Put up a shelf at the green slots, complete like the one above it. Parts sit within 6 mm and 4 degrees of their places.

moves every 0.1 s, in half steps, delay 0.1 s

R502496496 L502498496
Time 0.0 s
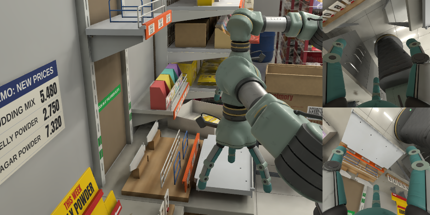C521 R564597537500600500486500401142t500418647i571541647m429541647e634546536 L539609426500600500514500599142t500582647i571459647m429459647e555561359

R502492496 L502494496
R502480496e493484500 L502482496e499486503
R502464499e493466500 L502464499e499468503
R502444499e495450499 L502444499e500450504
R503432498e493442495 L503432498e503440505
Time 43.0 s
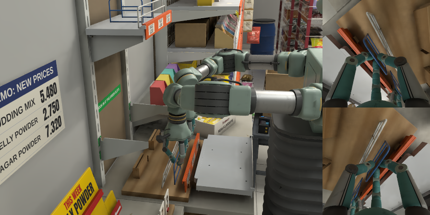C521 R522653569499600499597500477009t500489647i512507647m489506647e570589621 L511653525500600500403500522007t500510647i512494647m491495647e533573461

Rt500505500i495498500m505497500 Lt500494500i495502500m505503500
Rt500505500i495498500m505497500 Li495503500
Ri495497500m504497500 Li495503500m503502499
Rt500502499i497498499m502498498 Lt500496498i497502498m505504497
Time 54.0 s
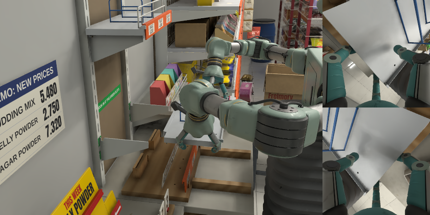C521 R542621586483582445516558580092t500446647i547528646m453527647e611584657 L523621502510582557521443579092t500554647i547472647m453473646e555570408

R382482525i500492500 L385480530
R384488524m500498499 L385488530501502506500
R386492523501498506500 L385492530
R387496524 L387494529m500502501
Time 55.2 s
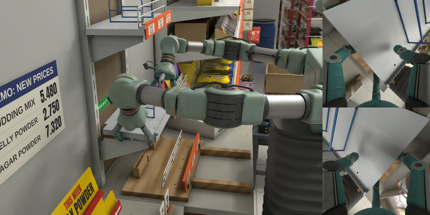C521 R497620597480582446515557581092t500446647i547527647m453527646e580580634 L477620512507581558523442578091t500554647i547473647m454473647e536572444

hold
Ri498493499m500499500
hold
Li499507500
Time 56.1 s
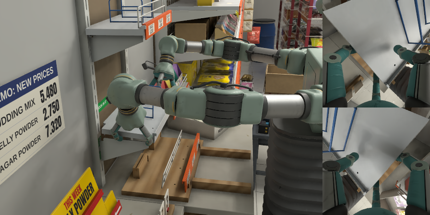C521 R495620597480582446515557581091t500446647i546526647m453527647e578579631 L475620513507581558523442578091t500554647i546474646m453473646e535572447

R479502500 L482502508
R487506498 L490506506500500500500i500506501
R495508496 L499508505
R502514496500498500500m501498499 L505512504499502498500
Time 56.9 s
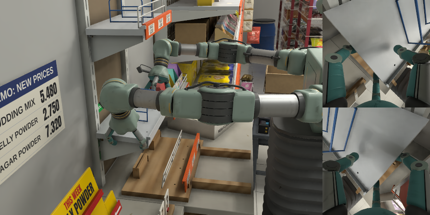C521 R491625598482582445516557580091t500446647i546526647m453527646e573581625 L471625514509582557522443579091t500554647i546474647m453473646e533575455

R506506499 L508506498m501502500
R509500507501498502500m500499501 L507500491499502503500i500505499m500501500
R511492515m499501500 L504492484m500499500
R511486519 L502484480i501503500m500499500
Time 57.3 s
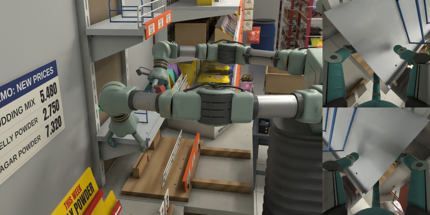C521 R491626598483582445516557580090t500446647i546525646m454526647e573581625 L471626513509582557522443579090t500554647i546476646m453474646e533576454

R512474516i501498501 L505472481
R511460510i501499501 L505460485i500501500
R509458504 L507458491i500501500
Ri499500500 L507472496
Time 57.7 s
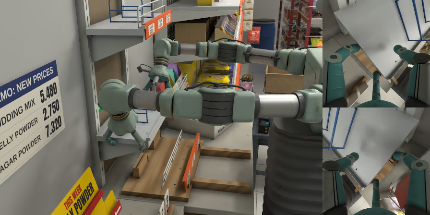C521 R492622601482582445515557580092t500446647i548524647m453527646e574578626 L471621510509582557523443579090t500554647i547476647m454473646e534573453

R506488499i499501500 Li500497500
Ri499503500
Li500497500
hold
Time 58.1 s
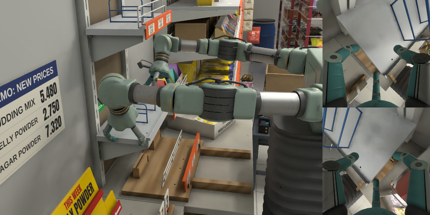C521 R492619601482582445515557581091t500446647i547526647m453527646e573577626 L471619510509582557523443579091t500554647i546474647m454473646e534572454

hold
hold
R508498498 L509496499
R510498497 L511496498
hold
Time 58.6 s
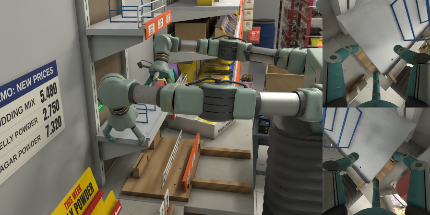C521 R493620601482582445515557581091t500446647i547526647m453527646e574577626 L471619510509582557523443579091t500554647i546473647m454473646e534572453

hold
L509498499
L506498499
hold
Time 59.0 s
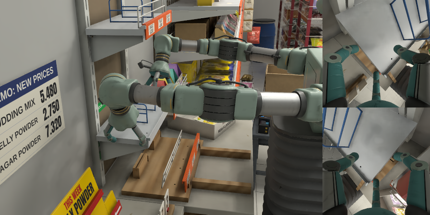C521 R493619601482582445515557581091t500446647i547526647m453527646e574577627 L472619510509582557523443579091t500554647i546473647m454473646e534572452

Ri499500500m501500501 Li499500500m501500500
R512480497499500498500t500509500i492496500m509496501 L514482496499498498500t500491500i492505500m508505500
R526456497499502494500t500511500i490494500m511494500 L525458492499496494500t500489500i489506500m511506500
R543446491501510490500t500511500i490494500m510494500 L541448487497488490500t500488500i490506500m510506500
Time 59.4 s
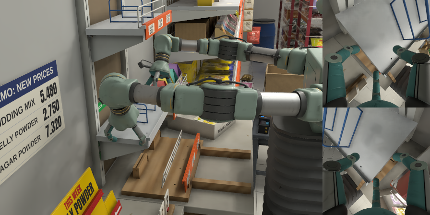C521 R495616601484582445517557580074t500455647i539522647m461523647e575576627 L473616509509582556521443580074t500545647i539478647m461478646e535570451

R560458484504520486500t500512500i490494500m510494500 L560458488491478489500t500488500i490506500m510506500e520462440
R570476477505530485500t500512500i489494500m511494500 L573478490488468488500t500488500i490506500m510506500e527462424
R574490473507538484500t500503499i496498499m504498499 L581490492487462489500t500497499i496502499m503502499e531468422
R576496472507542484500t500513496i484491495m516491495 L582498494487458489500t500488496i485509495m515509495
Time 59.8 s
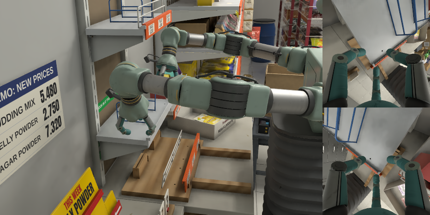C521 R504612598482585450532553578053t500466647i530517647m471517647e584574638 L483612507506585553505447585053t500534647i530483646m470483646e539564438

R578500471509544483500t500504500i496498500m503498500 L582500494484458489500t500496500i496502500m504502500
R577500469509544483500t500511497i487493496m513492496 L582502494484458489500t500491498i489506497m511506497
R577500469509542483500t500498502i503502502m496502502 L582502494484458489500t500503502i503498502m497498502
R574502468509542483500 L580502495484456489500t500502501m497498502
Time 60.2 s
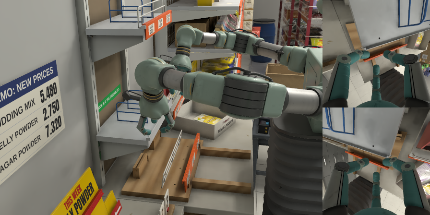C521 R516613593479589460556545570032t500474645i520512644m480512644e593573645 L496613506499589545481455587035t500527645i521488644m479488644e545559427

R571506470509544483500 L577504497484456489500
R563512470509544483500 L571510498484456489500
R556518469508544482500 L563518505484456489500
R548524467508544482500 L556526509484456489500
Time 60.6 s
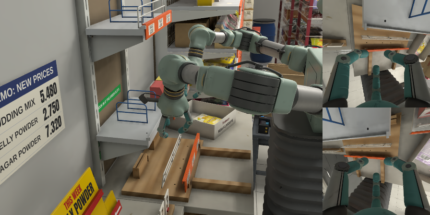C521 R527615589478593470575536555044t500470647i525515646m474515647e596572648 L508615506494593536456465583043t500530646i526485646m474485647e548555424

R538532466509544481500 L549532513484456489500
R530540464510542482500 L542540517484458489500
R521546465510542482500 L535546521485458490500
R514554464509542483500 L529554525485458490500
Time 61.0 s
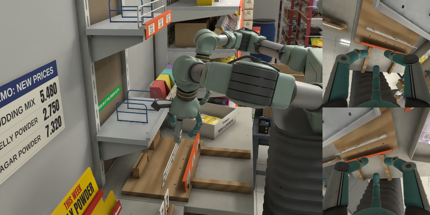C521 R533621583482596480590524536044t500470647i526515646m474515647e592572645 L515621508492596525435476572043t500530646i526485646m474485647e546553429

R507560464509544483500 L522560529485456490500
R504564463509544483500 L518564531484456489500
R501566462511544484500 L517566534484456489500
R499566463511542484500 L515566533484456489500e468518579
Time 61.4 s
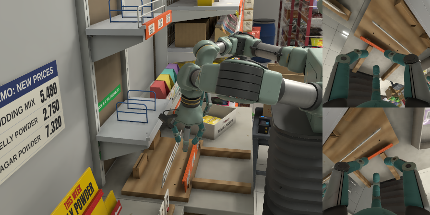C521 R533632578488599489598513513044t500470647i526515646m474515647e585576639 L518632513494599514417487555043t500530646i526485646m474485647e541555439

R499566463510542485500 L515566533485458490500
R499566463509542483500 L515566533485458490500
R499568463509544483500 L515568533485458490500
R499560466508538486500 L513558530486462492500
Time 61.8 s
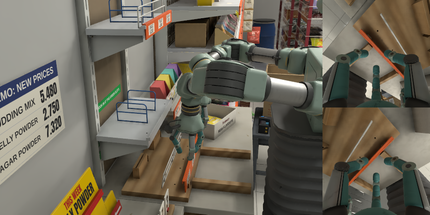C521 R533644572496600497599503488044t500470647i526515646m474515647e577582630 L521644518498600504406496533043t500530646i526485646m474485647e537559452

R499538478507524491500 L509538520490474494500
hold
hold
hold
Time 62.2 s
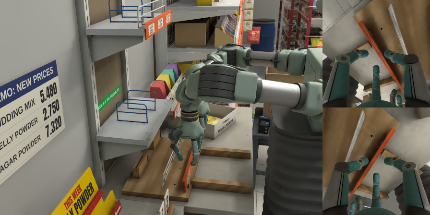C521 R533649569500600500597500478044t500470647i526515646m474515647e574584626 L521649521500600499403500522043t500530646i526485646m474485647e535562458

hold
hold
hold
L500498500
R498498501 L497498499
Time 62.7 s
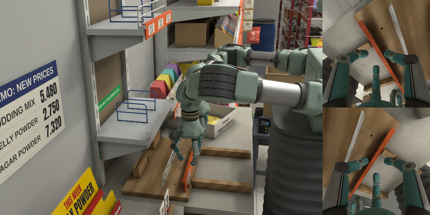C521 R533649569500600500598500478044t500470647i526515646m474515647e574584626 L521649521500600499403500523043t500530646i526485646m474485647e535562458

L496498500
R498498501
hold
hold
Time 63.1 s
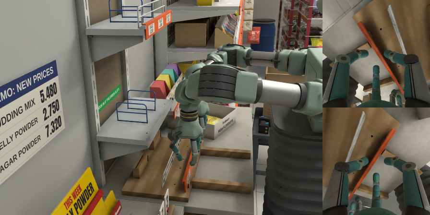C521 R532649569500600500598500478044t500470647i526515646m474515647e574584626 L521649521500600499403500523043t500530646i526485646m474485647e535562458

R502498499500502500500
hold
R502502499t500506500i496497500m504498500 L503502498t500496500i497502500m504503500
R504520500 L503520498
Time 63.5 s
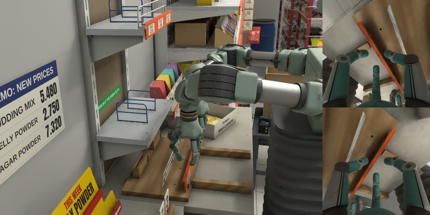C521 R532650569500600500597500477039t500473647i524514647m475514647e573585626 L521650521500600499403500523040t500528646i525486646m476486647e535562458

R504538500t500506500i496497500m504497500 L505538497503500501500t500496500i496502500m505503500
R504552500t500506500i496498500m504497500 L506550499t500496500i496502500m505502500
R503550501500502500500t500506500i496498500m504497500 L506548499t500496500m505502500
R502532499t500506500i496498500m504498500 L504532500t500496500i496502500m505503500
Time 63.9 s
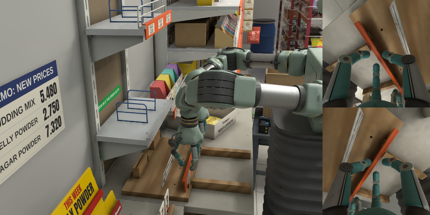C521 R532657569500600500597500477028t500480647i520511647m479511647e574589626 L521657521500600500403500523031t500523646i521488646m481489647e534567458

Rt500506500i496498500m505498500 L503516501500502500500t500496501m505503500
Rt500506500i496498500m505498500 L503502501t500496501i496502501m505503500
R504498500t500506500i496498500m505498500 Lt500495500i496502500m505503500
Rt500501500i499500500m505497500 Lt500494500i496503500m505503500
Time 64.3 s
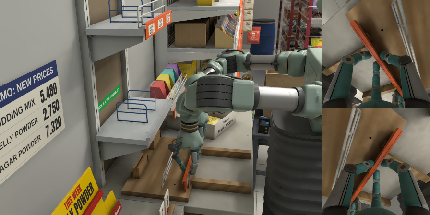C521 R532659569500600500597500476019t500485648i516510647m484510647e574591626 L521659521500600500403500523020t500518647i517490647m486492647e534569458

Rt500500499m505496500 Lt500494500i495503500m503502500
Rm505496499 Lt500500499m500501499
Rm506495499 Li495503500
Rm506495499 Li495504499
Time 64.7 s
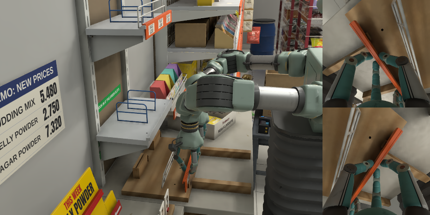C521 R533659569500600500597500476017t500484647i516510647m488508648e574591626 L521659521500600500403500524016t500517647i513492647m487492647e534569458

Rm506495499 Li495504499
Rm507495499 Li495504499
R502492499t500504498i498498499m505496497 L502490499i495504499
R502474499t500516493i483490491m518488487 L502472499t500499500i494504499
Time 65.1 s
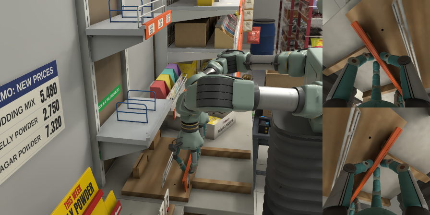C521 R533659569500600500597500476015t500483648i515510647m492507649e574591626 L521659521500600500403500523014t500518647i509494648m487493647e534569458

R500448500t500526485i471483479m529481474 L500448500t500498499i496503498m502501499
R500416500t500531479i469481473m533478466 L500416500t500486493i483511487m516509490
R496394500i474483476m529478470 L496394500t500476486i471518474m528516478
R481380504t500530480i474482476 L480380505t500470481i468521468m531518473
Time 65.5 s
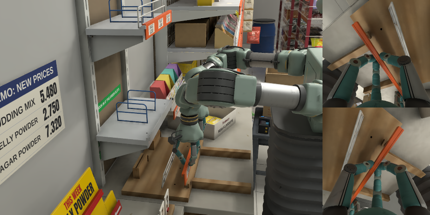C521 R532648570500600500597500476005t500486646i507507643m497507645e574583626 L521648521500600500403500524005t500516646i504495645m493495643e535562457

R463376508m529477470 L461376509t500472482
R443376513 L444378514
R430382515 L431384517
R424398517 L423396519
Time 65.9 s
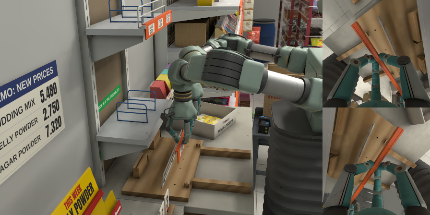C521 R524628572500600500597500476005t500486646i507507643m497507645e572570622 L512628523500600500403500523004t500515645i504495645m494494643e538551459

R422416518 L421416519
R422444518 L423444519
R430468515 L431468517
R455486510 L455486510
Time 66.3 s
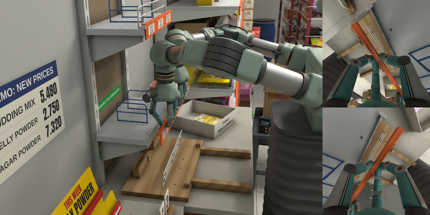C521 R510617575501600500597499476005t500486646i507507643m497507645e569562614 L499617526500600500403500524004t500515645i504495645m494494643e539548468

Rm528476470 L480494505
hold
hold
R503498498
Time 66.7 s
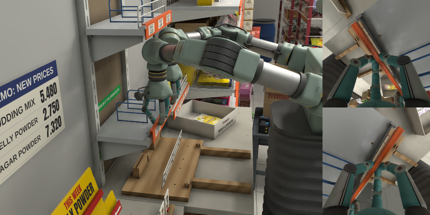C521 R507616575500600500597500476005t500486646i507507643m497507645e568561612 L496616527500600500403500524004t500515645i504495645m494494643e539549470

R499500498 L499498498501498502500
R494502497499498503500 L495500499502498503500
R491502496500498504500 L491502496500498504500
R489500497m527475471 L490500499
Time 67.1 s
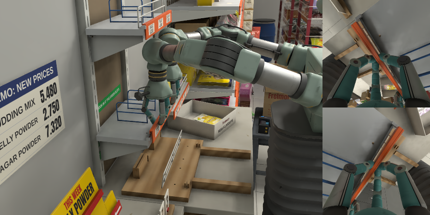C521 R506617575499600500597501477004t500486646i507507643m497507645e568562611 L495616526499600501403499523004t500515645i504495645m494494643e539549469

R490498499 L491500501
R493500500m530478469 L494500501
R497506499 L498506501
R500510500 L500508500
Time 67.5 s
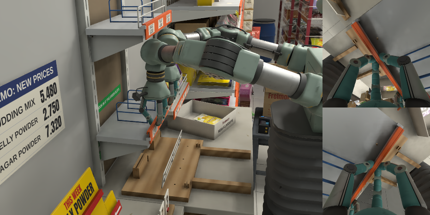C521 R504617575498600500597502477005t500486646i507507643m497507645e567562610 L493617526498600500403498523004t500515645i504495645m494494643e538550471

R502512499 L503512501t500473483
R503512501 L503512501m527518475
R504512500 L503512501
hold
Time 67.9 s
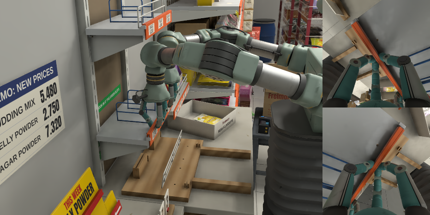C521 R504619575498600500597502477005t500486646i507507643m497507645e567564610 L493619526498600500403498523004t500515645i504495645m494494643e538551471

L504502500
hold
R503498498
hold
hold
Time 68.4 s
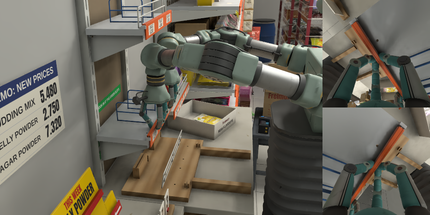C521 R504620575498600500597502477005t500486646i507507643m497507645e567564611 L493620526498600500403498523004t500515645i504495645m494494643e538551470

hold
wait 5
Rt500517491i484489489m519486485 Lt500484492i482513486m516511488
Rt500502499i498499499m502499499 Lt500498499i498501499m502501499
Rt500499500i501501500m499501500 L503496501t500501500i501499500m499499500
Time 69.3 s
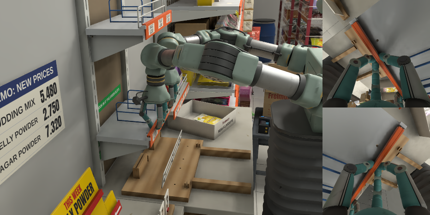C521 R504620575498600500597502477006t500485646i507507643m496507646e567564611 L493620526498600500403498523006t500516646i504494646m493494643e538551470

Rt500498500i502501500m498501500 Lt500502500i502499500m498499500
R502498499t500497499i503501499m497501499 Lt500503499i502499499m497499499
Rt500493500i507502501m491503500 Lt500507500i509496500m493497501
Rt500487500i512504502m483506500 Lt500511500i517493500m487495502
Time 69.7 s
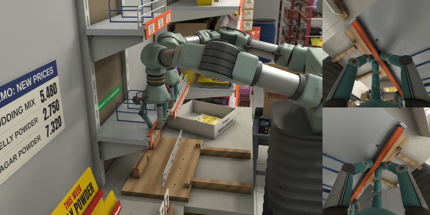C521 R504620575498600500597502477014t500481646i511510643m492510645e567564610 L493620527498600501403498523014t500521645i508492645m490492643e538551470

Rt500490501i511504503m485504501 Lt500507501i515494501
Rt500493500 Lt500501501i509497501m492497502
Rt500498500i504501501 Lt500499501m496498501
Lm498499501
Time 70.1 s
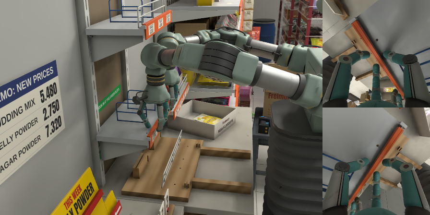C521 R504620575498600500597502477037t500472646i522513646m478513646e567564610 L493620527498600500403498523036t500527647i522487646m478487646e538551470

Rt500502500 Li501500500
hold
Rt500502500
R504490500501500506500 L503490498501500506500
R507474500505500520500 L505474497505500520500
R521464497508500533500 L520464495508500533500
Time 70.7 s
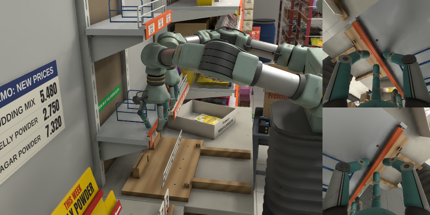C521 R504619575495600501597505477036t500473646i522513646m478513646e568563612 L493619527495600501403495523037t500527647i523487646m478487646e538550469

R552466490509500539500 L551466489509500539500
R580486483509500539500 L580486486509500539500
R597516480509500539500 L597516483509502539500
R589550482510500536500 L589550485510502536500
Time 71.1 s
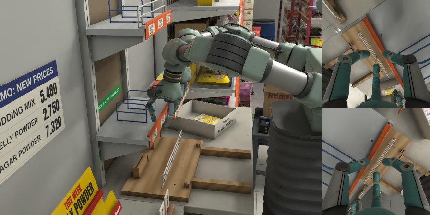C521 R514616573472596507593529478036t500473646i522513646m478513646e575562624 L503616525472596506407471522037t500527647i523487646m478487646e542543456

R560582488508500533500 L559584491509502532500e492524479
R529604494506498526500 L530604496509500527500
R509616499505500525500 L509616499507500524500
R500618500505500525500 L501616502507500524500
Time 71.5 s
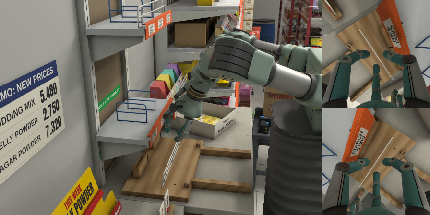C521 R521631572456589511587546480036t500473646i522513646m478513646e577572629 L509631524455589511414454521037t500527647i523487646m478487646e540549454

R500616500505500525500 L501616502505500525500
R502596499505498520500 L503596501506500522500
R503560498504498514500 L503560501
L503524501502500508500
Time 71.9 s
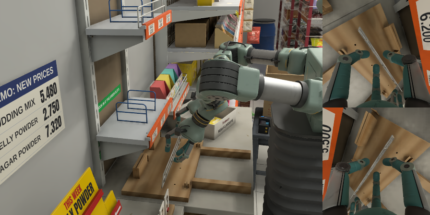C521 R520649573445583513581556482036t500473646i522513646m478513646e576584629 L509648524445582513420443519037t500527647i523487646m478487646e535562457

hold
hold
hold
R494508501t500502500i498499500m502498500 L493508500t500496500i498501500m503502500
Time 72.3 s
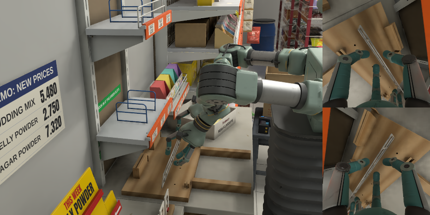C521 R520649573444582513580557482036t500473646i522513646m478513646e576585629 L509649524444582513421442519037t500527647i523487646m478487646e535562458

R486518504t500504500i496498500m504497500 L485520502t500494500i496502500m504502500e496514509
R480528505 L479528503m504503500e494524510
R477530504t500504500i496498500m504498500 L477530504t500494500i496502500m504503500
R480530505t500504500i496498500m504498500 L479528503t500495500i496502500m504503500
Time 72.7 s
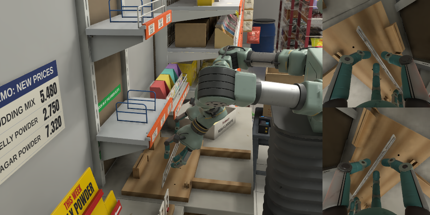C521 R517654573444582513580557482028t500478646i519511646m481511646e576588629 L506653525444582513421442519026t500520647i519489646m482490647e534565459

R480526505t500504500i496498500m504498500 L480528502t500495500i496502500m504502500
R486518504t500504500i496498500m504498500 L487518501t500494500i496503500m505502500
Rt500504500i496498500m504498500 Lt500495500i496503500m505502500
Rt500504500i496497500m504498500 L500500500t500494500i496503500m505503500
